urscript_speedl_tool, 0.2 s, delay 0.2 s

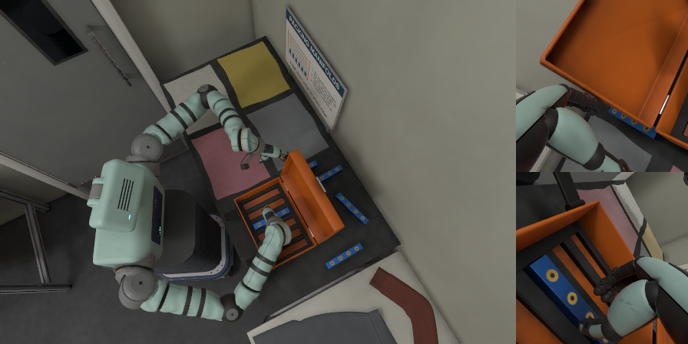R -37 1256 246, 15 99 7, -44 0 90, 32, tips 12 16 105, 17 60 105, 3 61 105. L -23 1124 438, 0 100 0, -100 0 -6, 81, tips 13 10 103, 18 -89 104, 3 -89 105. Base. Camera 1319, -7 94 33, 100 7 0

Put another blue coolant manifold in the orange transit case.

speedl(in_tool([-0.009, -0.067, -0.125, 0.00, 0.00, 0.00]), a=5) # right
rq_move(135) # right
set_thumb([0.000, -0.001, 0.000]) # right
set_index([0.000, 0.009, -0.001]) # right
set_middle([0.000, 0.006, 0.000]) # right
speedl(in_tool([0.000, 0.000, 0.000, 0.00, 0.00, 0.00]), a=5) # left
rq_move(0) # left
set_thumb([0.000, 0.000, 0.000]) # left
set_index([0.000, 0.000, 0.000]) # left
set_middle([0.000, 0.000, 0.000]) # left
set_base([0.000, 0.000, 0.00])
